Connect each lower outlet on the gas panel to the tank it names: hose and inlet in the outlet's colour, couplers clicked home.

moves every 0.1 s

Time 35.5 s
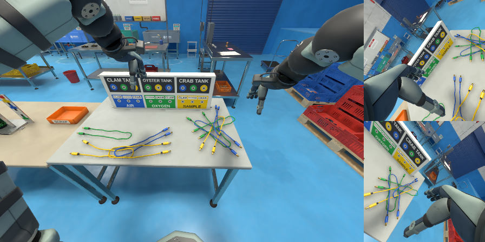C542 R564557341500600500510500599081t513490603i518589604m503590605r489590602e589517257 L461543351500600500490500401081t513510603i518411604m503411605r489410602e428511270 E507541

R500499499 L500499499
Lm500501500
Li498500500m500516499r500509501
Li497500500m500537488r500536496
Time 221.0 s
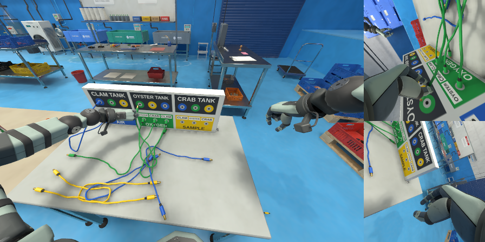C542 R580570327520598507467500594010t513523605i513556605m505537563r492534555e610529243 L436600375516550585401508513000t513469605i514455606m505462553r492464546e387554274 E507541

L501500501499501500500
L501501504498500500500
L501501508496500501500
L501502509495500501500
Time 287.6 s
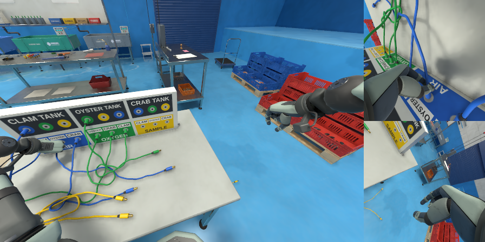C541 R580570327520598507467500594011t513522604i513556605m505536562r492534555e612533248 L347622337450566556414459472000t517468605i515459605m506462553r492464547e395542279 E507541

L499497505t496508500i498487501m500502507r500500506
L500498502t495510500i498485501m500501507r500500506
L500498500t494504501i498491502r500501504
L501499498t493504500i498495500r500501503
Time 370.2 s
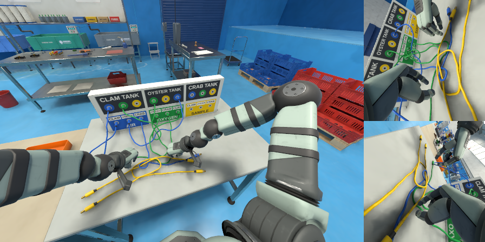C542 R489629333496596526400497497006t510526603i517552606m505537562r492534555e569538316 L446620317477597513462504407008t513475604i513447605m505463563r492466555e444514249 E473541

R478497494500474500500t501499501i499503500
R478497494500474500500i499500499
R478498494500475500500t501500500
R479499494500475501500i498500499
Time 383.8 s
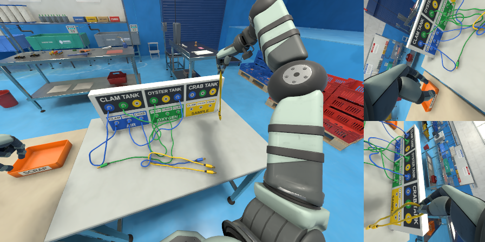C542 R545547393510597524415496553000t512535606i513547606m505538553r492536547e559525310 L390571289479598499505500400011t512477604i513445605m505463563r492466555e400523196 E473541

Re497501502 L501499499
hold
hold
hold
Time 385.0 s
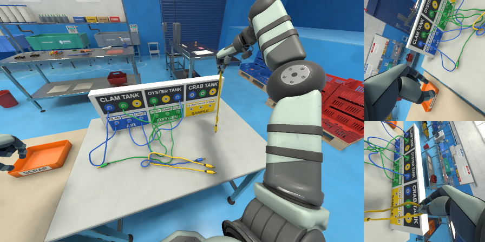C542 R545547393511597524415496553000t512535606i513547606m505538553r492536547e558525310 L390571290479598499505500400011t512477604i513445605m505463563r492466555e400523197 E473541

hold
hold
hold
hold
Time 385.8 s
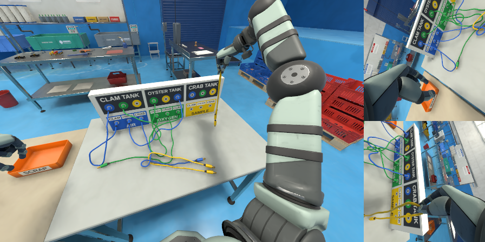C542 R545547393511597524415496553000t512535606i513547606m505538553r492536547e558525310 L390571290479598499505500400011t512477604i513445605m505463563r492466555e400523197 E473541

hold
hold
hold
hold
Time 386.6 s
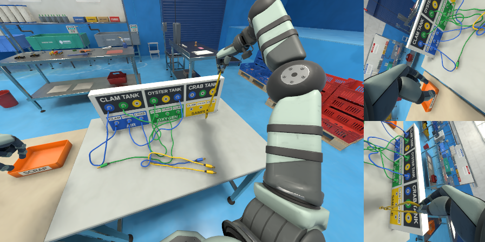C542 R545547393511597524415496553000t512535606i513547606m505538553r492536547e558525310 L390571290479598499505500400011t512477604i513445605m505463563r492466555e400523197 E473541

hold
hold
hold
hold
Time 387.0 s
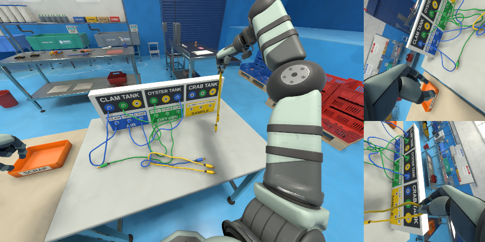C542 R545547393511597524415496553000t512535606i513547606m505538553r492536547e558525310 L390571290479598499505500400011t512477604i513445605m505463563r492466555e400523197 E473541

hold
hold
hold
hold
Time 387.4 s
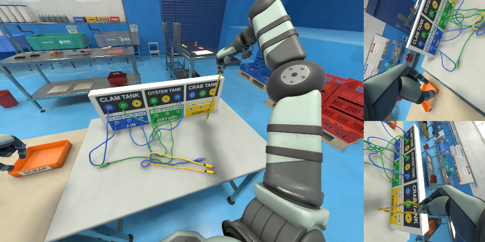C542 R545547393511597524415496553000t512535606i513547606m505538553r492536547e558525310 L390571290479598499505500400011t512477604i513445605m505463563r492466555e400523197 E473541

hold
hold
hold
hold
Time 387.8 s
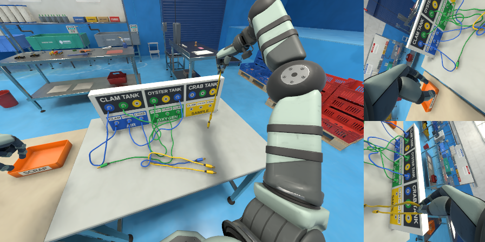C542 R545547393511597524415496553000t512535606i513547606m505538553r492536547e558525310 L390571290479598499505500400011t512477604i513445605m505463563r492466555e400523197 E473541

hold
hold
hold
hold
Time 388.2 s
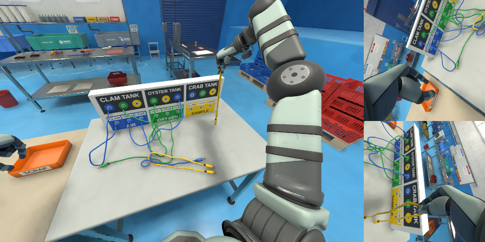C542 R545547393511597524415496553000t512535606i513547606m505538553r492536547e558525310 L390571290479598499505500400011t512477604i513445605m505463563r492466555e400523197 E473541

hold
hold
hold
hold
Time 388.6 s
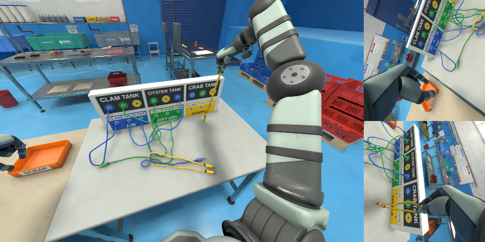C542 R545547393511597524415496553000t512535606i513547606m505538553r492536547e558525310 L390571290479598499505500400011t512477604i513445605m505463563r492466555e400523197 E473541

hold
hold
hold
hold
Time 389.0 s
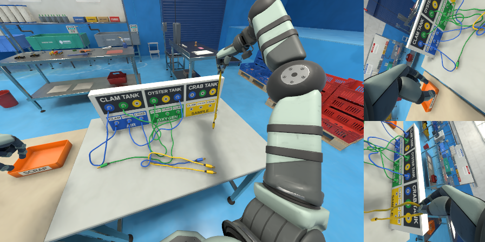C542 R545547393511597524415496553000t512535606i513547606m505538553r492536547e558525310 L390571290479598499505500400011t512477604i513445605m505463563r492466555e400523197 E473541

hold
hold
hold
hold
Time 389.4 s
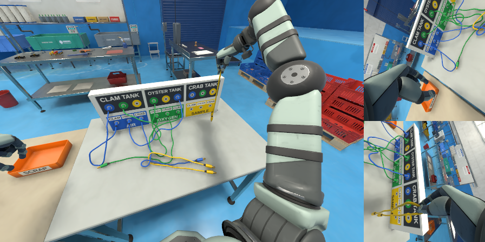C542 R545547393511597524415496553000t512535606i513547606m505538553r492536547e558525310 L390571290479598499505500400011t512477604i513445605m505463563r492466555e400523197 E473541

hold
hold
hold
Re507498496
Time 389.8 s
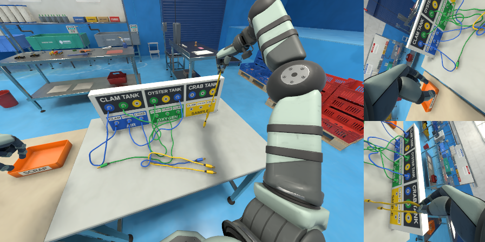C542 R545547393511597524415496553000t512535606i513547606m505538553r492536547e558525310 L390571290479598499505500400011t512477604i513445605m505463563r492466555e400522197 E473541

Re514495491
Re515493489
R501499498e512493489
R501500498e509494490
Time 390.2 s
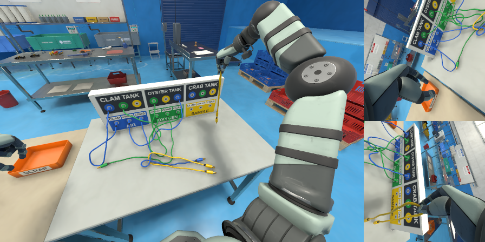C542 R545547393511597524415496553000t512535606i513547606m505538553r492536547e564522305 L390571290479598499505500400011t512477604i513445605m505463563r492466555e400523197 E473541

Re506495491
Re503494492
R500499498e501494493
Re500495494
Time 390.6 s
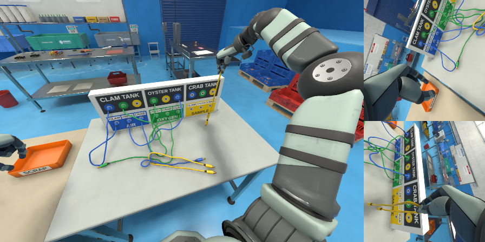C542 R545547393511597524415496553000t512535606i513546606m505538553r492536547e567520301 L390571290479598499505500400011t512477604i513445605m505463563r492466555e400522197 E473541

R501499498500500500500
Re496496497
hold
hold
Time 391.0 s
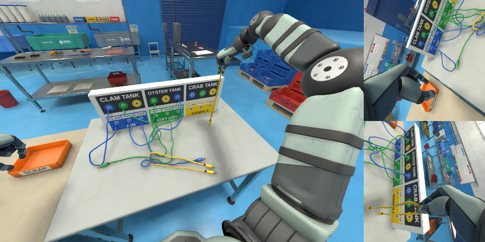C542 R545547393511597523416497553000t512535606i513546606m505538553r492536547e566518299 L390571290479598499505500400011t512477604i513445605m505463563r492466555e400522197 E473541

Re494499502
R500499498
Re493502505
R500500499500500500500
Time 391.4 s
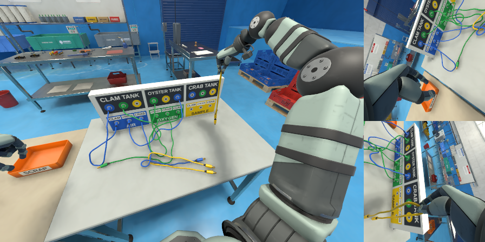C542 R545547393511597524416496553000t512535606i513546606m505538553r492536547e564518300 L390571290479598499505500400011t512477604i513445605m505463563r492466555e400522197 E473541

R500500499e493507510
Re494508512
Re495510513
Re497512514
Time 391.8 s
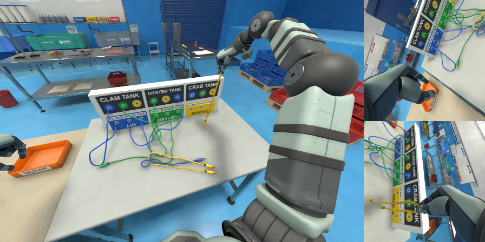C542 R545547393511597524416496553000t512535606i513546606m505538553r492536547e562520304 L390571290479598499505500400011t512477604i513445605m505463563r492466555e400522197 E473541

R500501497500500500500
R501504496500501500500
R503507495500502500500
R505510493500503500500
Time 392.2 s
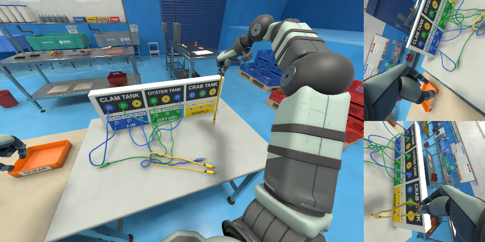C542 R546550392511597523417497555000t512535606i513546606m505538553r492536547e561520304 L390571290479598499505500400011t512477604i513445605m505463563r492466555e400523197 E473541

R509515491500504500500
R513518488500505500500
R517519484500504500500
R520519482e491493491
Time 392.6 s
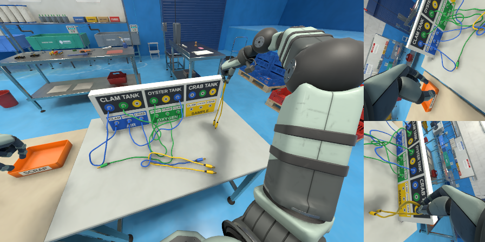C542 R552558387513597523420497560000t512534606i513546606m505538553r492536547e556515299 L390571290479598499505500400011t512477604i513445605m505463563r492466555e400523197 E473541

R522521480500501500500
R524523479
R527524477
R528526475
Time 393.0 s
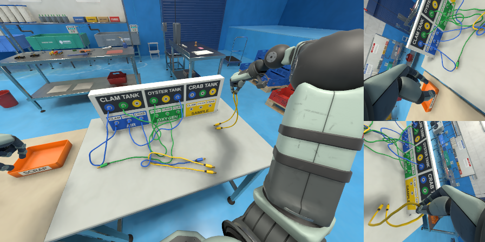C542 R563568379513597523421497561000t512534606i513546606m505538553r492536547e554512295 L390571290479598499505500400011t512477604i513445605m505463563r492466555e400522197 E473541

R529528474
R530529474
R531530474
R531531474500500500500
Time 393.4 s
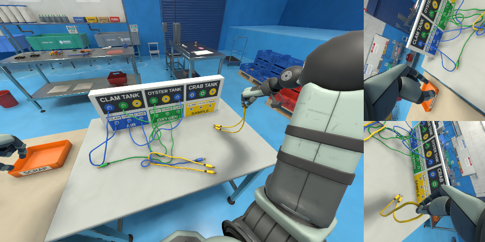C542 R575581368513596523421497561000t512534606i513546606m505538553r492536547e557512294 L390571290479598499505500400011t512477604i513445605m505463563r492466555e400523197 E473541

R529532475
R528533476
R527534477
R527535477500500500500
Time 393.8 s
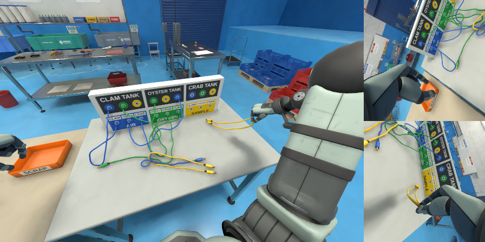C542 R587596358513596523420497560000t512534606i513546606m505538553r492536547e564515296 L390571290479598499505500400011t512477604i513445605m505463563r492466555e400523197 E473541

R526535477
R525535478
R524535479
R523534480
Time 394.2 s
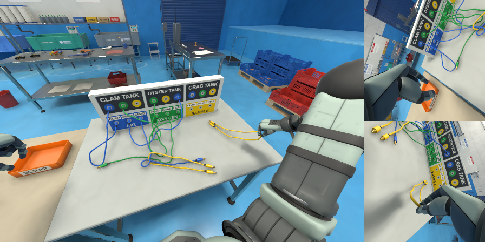C542 R598611350513597523420497560000t512534606i513546606m505538553r492536547e575521299 L390571290479598499505500400011t512477604i513445605m505463563r492466555e400523197 E473541

R521533482
R518532484
R515531486
R513528489
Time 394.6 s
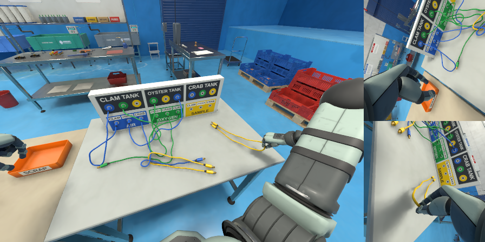C542 R605625343513597522420497560000t512534606i513546606m505538553r492536547e584530301 L390571290479598499505500400011t512477604i513445605m505463563r492466555e400523197 E473541

R510524491
R508521492
R506516494
R504511495
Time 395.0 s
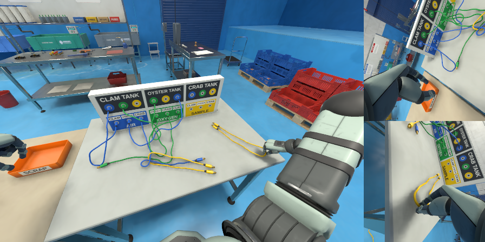C542 R609634341513597522420497560000t512534606i513546606m505538553r492536547e590537301 L390571290479598499505500400011t512477604i513445605m505463563r492466555e400523197 E473541

R502507497
R500504498
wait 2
R500499499
hold
Rt502518494i503482493
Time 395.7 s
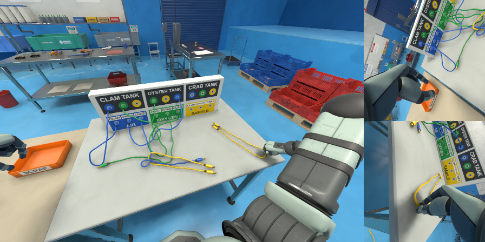C542 R609636340513597522420497561000t512534606i513546606m505538553r492536547e592538302 L390571290479598499505500400011t512477604i513445605m505463563r492466555e400522197 E473541

Rt502510496i502490496m500499502r500499502
Rt501497499i500502499m500500505r500499504
Rt500490499i498509499m500499509r500500506
Rt500488498i498510499r500499505
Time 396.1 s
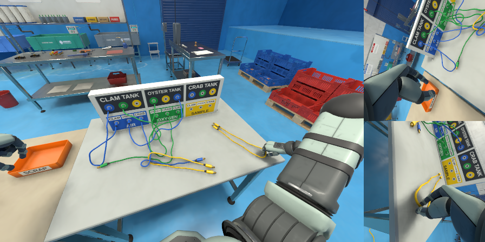C542 R609636340513597522420497561000t512531605i514548605m505537558r492535551e592538302 L390571290479598499505500400011t512477604i513445605m505463563r492466555e400522197 E473541

Rm500499503r500499504
Rt500496500m500500501
Ri500501500m500500501
Rr500500501
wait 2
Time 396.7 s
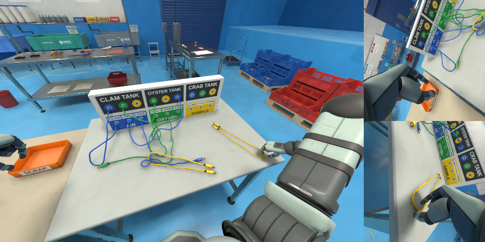C542 R609636341513597522420497561011t512523605i513556605m505536563r492534556e592538302 L390571290479598499505500400011t512477604i513445605m505463563r492466555e400522197 E473541

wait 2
R500496499
R499491499501498500500
R499485499502495500500
R498480500502492499500
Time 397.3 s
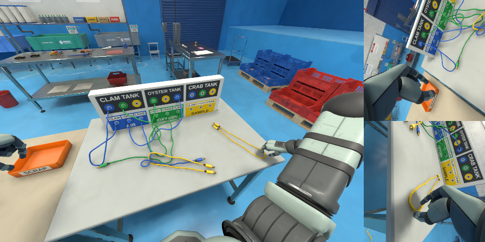C542 R609632341513596524418496558011t512523605i513556605m505536563r492534556e591537301 L390571290479598499505500400011t512477604i513445605m505463563r492466555e400522197 E473541

R496476504504487498500
R492476509505483497500
R488479515506479497500
R484482520507477497500
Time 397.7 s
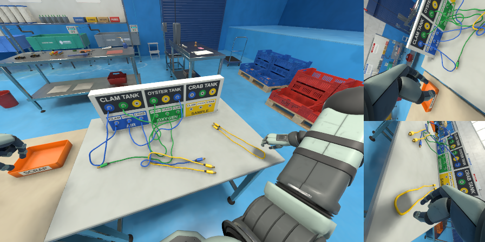C542 R606623345509594533407496537011t512523605i513556605m505536563r492534556e589534301 L390571290479598499505500400011t512477604i513445605m505463563r492466555e400523197 E473541

R482486524507476498500e503504500
R481488526508476499500e508507498
R481489527508477500500e510512500
R480489527508477500500e511518504
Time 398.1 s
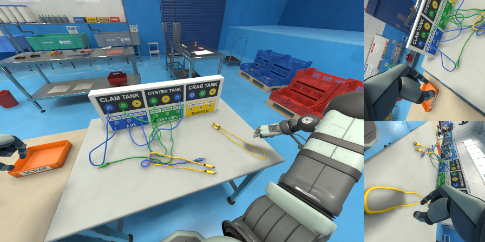C542 R597618357497589545400496502011t512523605i513556605m505536563r492534556e592537301 L390571290479598499505500400011t512477604i513445605m505463563r492466555e400523197 E473541

R481490527507477500500e513523503
R483491525507479500500e516525501
R486491520506483501500
R489493514505487501500
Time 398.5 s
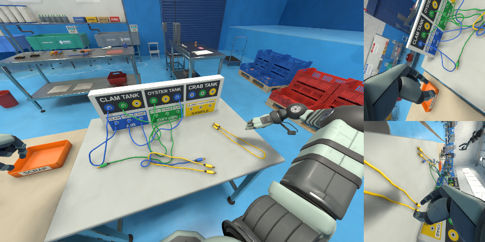C542 R589614368482585550404496471011t512523605i513556605m505536563r492534556e597547301 L390571290479598499505500400011t512477604i513445605m505463563r492466555e400522197 E473541

R493495509503492501500
R496497504501496501500
hold
hold
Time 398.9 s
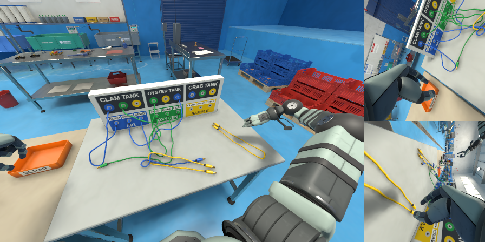C542 R587612371477583550407496464011t512523605i513556605m505536563r492534556e599552302 L390571290479598499505500400011t512477604i513445605m505463563r492466555e400523197 E473541

R500499499501500500500
hold
B499499502
B495495512
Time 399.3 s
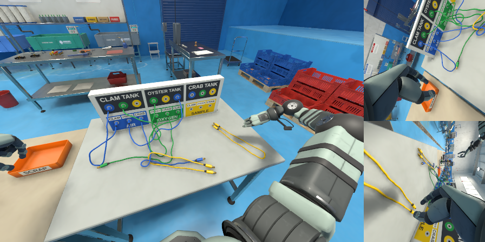C542 R587612371477583551407496464011t512523605i513556605m505536563r492534556e599552302 L390571290479598499505500400011t512477604i513445605m505463563r492466555e400523197 E473541

B490488528
B484480545
R501499498500500500500 B479474558
B476471566
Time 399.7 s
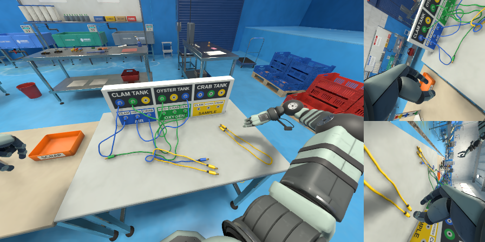C542 R588612370477583551407496464011t512523605i513556605m505536563r492534556e600552302 L390571290479598499505500400011t512477604i513445605m505463563r492466555e400523197 E473541

B476470568
R500499499 B478473563
B481477553
B485482541
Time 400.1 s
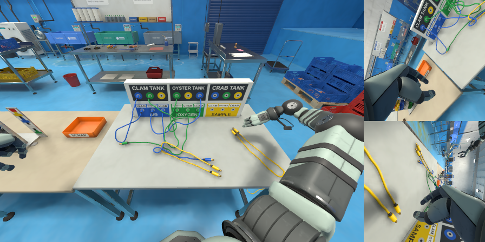C542 R587612371477583551407496464011t512523605i513556605m505536563r492534556e599552303 L390570290479598499505500400011t512477604i513445605m505463563r492466555e399523197 E473541

B491490524
hold
hold
hold
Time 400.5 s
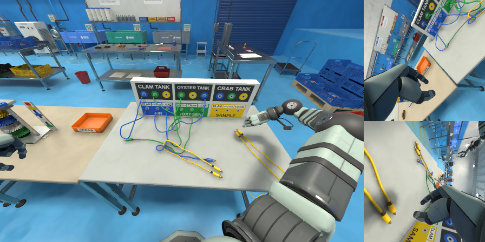C542 R587612371477583551407496464011t512523605i513556605m505536563r492534556e599552302 L389571290479598499505500400011t512477604i513445605m505463563r492466555e399523197 E473541

hold
hold
hold
hold
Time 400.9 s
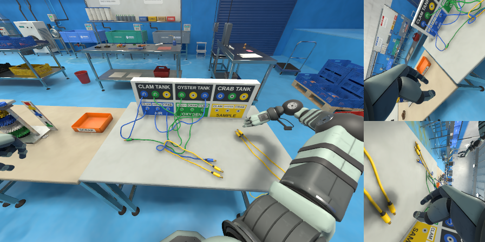C542 R587612371477583551407496464011t512523605i513556605m505536563r492534556e599552302 L390571290479598499505500400011t512477604i513445605m505463563r492466555e399522197 E473541

hold
R499501499
R500503498
R500507498
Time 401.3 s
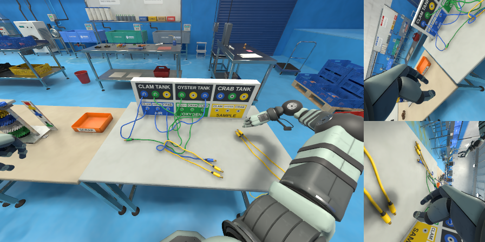C542 R587613371477583551407496464011t512523605i513556605m505536563r492534556e599553302 L390571290479598499505500400011t512477604i513445605m505463563r492466555e400523197 E473541

R499512499
R499517499
R499519499
R499518499
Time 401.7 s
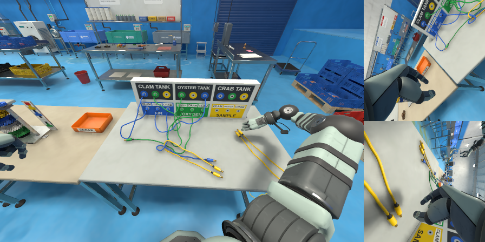C542 R587620371477583551407496464011t512523605i513556605m505536563r492534556e599555304 L390571290479598499505500400011t512477604i513445605m505463563r492466555e400522197 E473541

R499515499
R500510499
R500505498
R500502498
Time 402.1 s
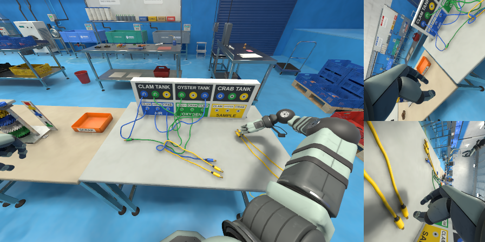C542 R587625371477583551407496464011t512523605i513556605m505536563r492534556e599558305 L390571290479598499505500400011t512477604i513445605m505463563r492466555e400523197 E473541

hold
R499499499
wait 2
R500502499
R501506499501502500500
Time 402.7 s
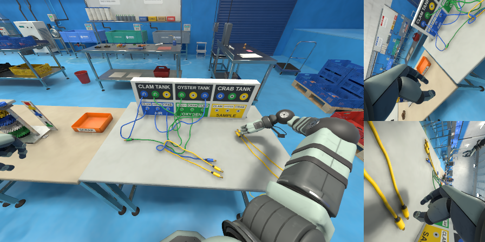C542 R587626371477583551407497464011t512523605i513556605m505536563r492534556e599558305 L390571290479598499505500400011t512477604i513445605m505463563r492466555e400523197 E473541

R501511500501504500500
R501515500501504500500
R501516500501503500500
R501515499
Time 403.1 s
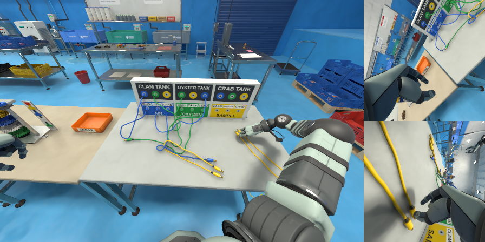C542 R588632371480582553405497469011t512523605i513556605m505536563r492534556e599560306 L390571290479598499505500400011t512477604i513445605m505463563r492466555e400523197 E473541

R500513499
R500509499
R499505499
R499503498500501500500
